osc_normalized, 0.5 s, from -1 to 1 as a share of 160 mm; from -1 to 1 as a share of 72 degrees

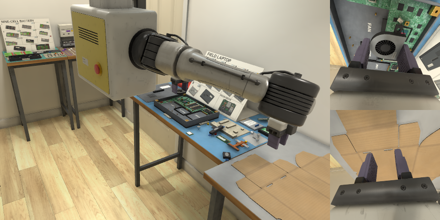R 386 -483 125, 0 0 -100, 100 -5 0, 38. L 468 145 104, -1 1 -100, 100 -8 -1, 57. Base. Camera -433 -840 624, 57 70 -44, 79 -62 3

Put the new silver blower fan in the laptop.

[0.000, 0.000, 0.000, 0.000, 0.000, 0.000, 0.19, -0.131, 0.031, -0.046, 0.000, 0.000, 0.000, -0.09, 0.000, 0.000, 0.000]
